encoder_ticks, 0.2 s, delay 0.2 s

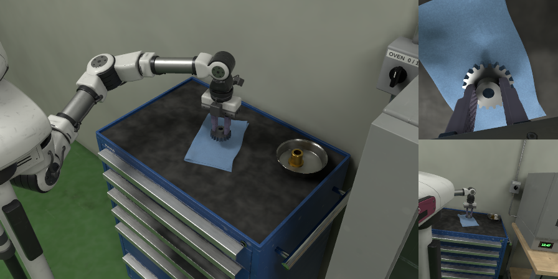R joints -24 105 82 87 75 99 99, 751 -198 60, 0 0 -100, 27 -96 0, 29. Torso joints 602. Camera -46 -884 903, 56 52 -65, 67 -74 -1
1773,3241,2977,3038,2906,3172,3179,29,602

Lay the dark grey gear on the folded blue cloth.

1771,3236,2980,3045,2910,3167,3176,0,602
